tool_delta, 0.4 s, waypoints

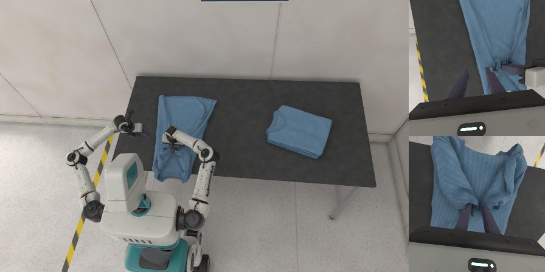R -344 1702 935, -12 98 15, -98 -14 11, 33. L -515 1582 965, 20 95 24, 98 -18 -12, 51. Base. Camera 2553, -8 86 51, 100 9 0

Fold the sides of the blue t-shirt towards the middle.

R492497445498499504505 L500500500500500500500 B500500500
